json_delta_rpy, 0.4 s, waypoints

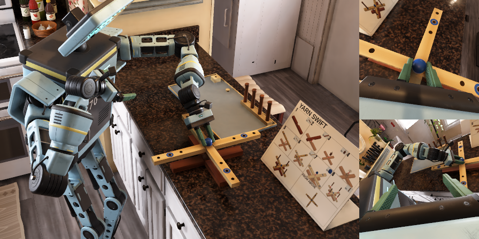R 281 -115 411, 18 90 -40, 86 -35 -38, 110. L 556 69 107, 58 -40 -71, -58 -81 -1, 31. Base. Camera 982 -1273 1209, -31 75 -58, 92 39 1

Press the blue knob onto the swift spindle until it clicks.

{"right": {"position": {"x": -0.1, "y": -0.2, "z": -0.7}, "rotation": {"roll": 0.0, "pitch": 0.1, "yaw": 0.0}}, "left": {"position": {"x": 0.1, "y": -0.2, "z": -1.5}, "grip": 0.44}, "base": {"forward": -0.2, "left": -0.1, "turn_left": 0.0}}
